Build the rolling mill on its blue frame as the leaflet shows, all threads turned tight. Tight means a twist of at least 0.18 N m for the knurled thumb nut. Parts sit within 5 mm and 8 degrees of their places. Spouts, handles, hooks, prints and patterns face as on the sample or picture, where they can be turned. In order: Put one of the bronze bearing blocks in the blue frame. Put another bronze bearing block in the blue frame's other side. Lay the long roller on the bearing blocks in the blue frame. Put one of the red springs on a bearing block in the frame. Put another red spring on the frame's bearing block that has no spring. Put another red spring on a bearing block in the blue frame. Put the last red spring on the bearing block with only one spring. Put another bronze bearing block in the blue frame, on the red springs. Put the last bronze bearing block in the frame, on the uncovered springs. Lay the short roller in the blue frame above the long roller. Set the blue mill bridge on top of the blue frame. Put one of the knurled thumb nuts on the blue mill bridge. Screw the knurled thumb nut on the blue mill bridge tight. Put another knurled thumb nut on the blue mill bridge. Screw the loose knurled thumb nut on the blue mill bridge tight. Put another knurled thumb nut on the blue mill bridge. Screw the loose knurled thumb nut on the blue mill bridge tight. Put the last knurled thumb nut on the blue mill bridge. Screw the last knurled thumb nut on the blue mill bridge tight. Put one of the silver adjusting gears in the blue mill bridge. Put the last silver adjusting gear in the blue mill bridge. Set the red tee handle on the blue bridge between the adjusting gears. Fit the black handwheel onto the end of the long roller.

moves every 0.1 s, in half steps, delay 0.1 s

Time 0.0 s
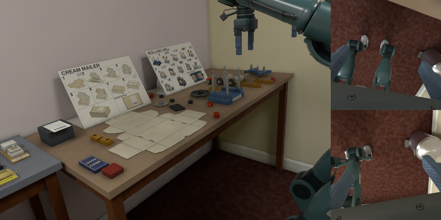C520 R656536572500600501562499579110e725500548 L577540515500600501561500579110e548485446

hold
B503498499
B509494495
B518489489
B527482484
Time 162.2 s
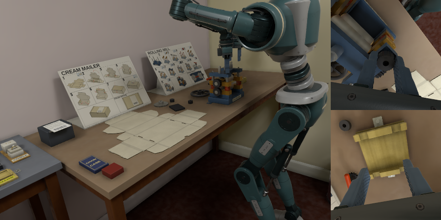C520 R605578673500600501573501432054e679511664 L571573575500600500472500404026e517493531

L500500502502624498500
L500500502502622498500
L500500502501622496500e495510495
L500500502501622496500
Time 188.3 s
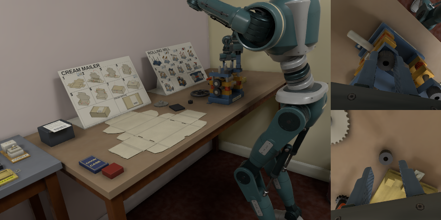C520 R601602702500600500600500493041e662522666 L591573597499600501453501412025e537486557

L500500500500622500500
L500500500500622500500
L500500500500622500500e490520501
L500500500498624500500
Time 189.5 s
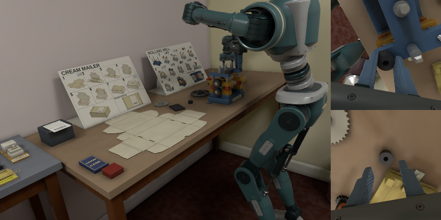C520 R601602702500600500600500493041e662522666 L591573597500600501503499600025e530500557

L502500498500622500500
L502500498500624500500e500508502
L502500498500624500500
L502500498500622500500
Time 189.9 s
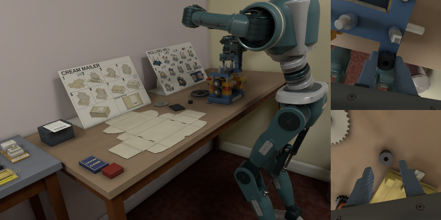C520 R601602702500600500600500493041e662522666 L591573597500600501580500559025e530503557

L502500498500622500500
L500500498500624500500
L500500498500624500500
L500500498500624500500e500504500
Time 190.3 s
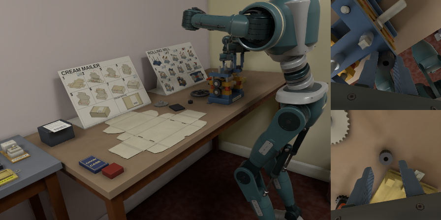C520 R601602702500600500600500493041e662522666 L591573597500600501597501474025e529506557

L500500498500614500500
L500500498500574500500
hold
R500500498
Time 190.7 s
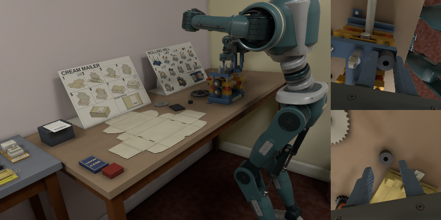C520 R601602702500600500600500493041e662522666 L591573597499600501569501427025e529507557

L500500498500500500500
hold
L500500498500492500510
L500500498500450500509
R500500500 L500500498500404500500
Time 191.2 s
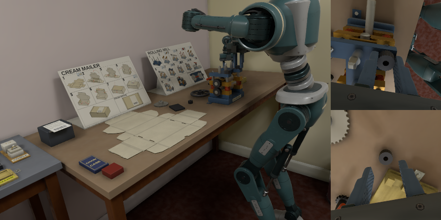C520 R601602702500600500600500493041e662522666 L591573597499600500573501431031e529506557

L500500500500380500500
L500500502500376500500
L502500500500378500500e504484501
L500500500500376500500
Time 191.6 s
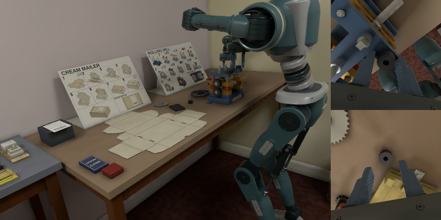C520 R601602702500600500600500493041e662522666 L591573597500600500600500510034e530504557

L500500500500378500500
L500500500500376500500
L500498500500376500500
L500500500500376500500e506480499
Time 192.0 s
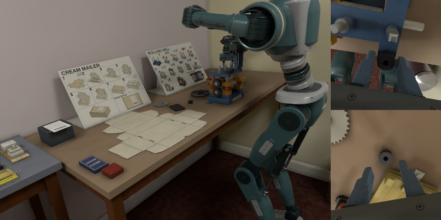C520 R601602702500600500600500493041e662522666 L591573597500600500564500577034e530502557

L500500500500376500500
L500500500500378502500
L500500500500378500500
L500500500500378500500
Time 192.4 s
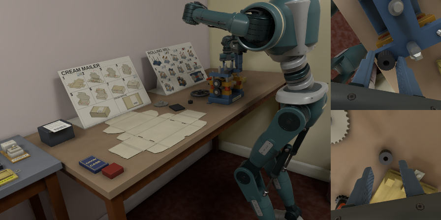C520 R601602702500600500600500493041e662522666 L591573597499600501479499598034e531499557

L500500500500378500500
L500500500500378502500
L500500500500376502500
L500500500500378500500e510474499
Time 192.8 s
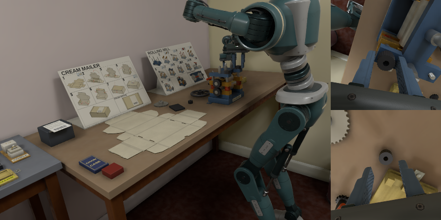C520 R601602702500600500600500493041e662522666 L591573597499600500410499544034e532496557

L500500500502378500500
L500500500502378500500
L500500500500376500500
L500498500500376500500
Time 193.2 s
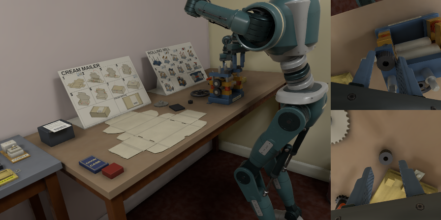C520 R601602702500600500600500493041e662522666 L591573597499600501409500458034e535490557

L500500500500378500500
L500500500500394500466
L500500500500476500500
L498500500500566500500
